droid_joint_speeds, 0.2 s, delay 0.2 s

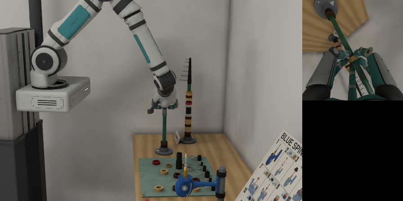R joints -2 34 119 69 57 -147, 497 217 219, -6 78 -62, -4 62 79, 27, tips 0 -20 145, 20 -7 146, 14 17 146, -14 18 147, -20 -7 146. Torso joints 744. Camera 629 -1504 681, -11 96 -25, 99 11 1

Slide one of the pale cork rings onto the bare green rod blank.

[-0.12, 0.46, -0.16, 0.16, -0.39, -0.23, 0.86, 0.000, 0.000, 0.000, 0.000, 0.000, 0.000, 0.000, 0.000, 0.000, 0.000, 0.000, 0.000, 0.000, 0.000, 0.000, 0.000]
